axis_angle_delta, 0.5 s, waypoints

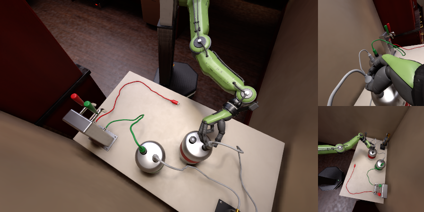R 223 -892 288, 6 -87 -48, -100 -5 -3, 17, tips 15 29 124, 24 61 125, 7 61 125, -10 43 56. Base. Camera 70 -1047 856, -12 43 -90, 97 22 -3

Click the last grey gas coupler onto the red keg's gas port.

position: 0.1 0.1 -1.3; rotation: 0.62 -0.74 -0.25 2.1; gripper: 0.2; thumb: 0.5 2.8 -1.1; index: -0.2 -1.3 -0.5; middle: -0.1 -1.5 -0.7; ring: 0.0 0.0 0.0
base: 0.0 0.0 0.0
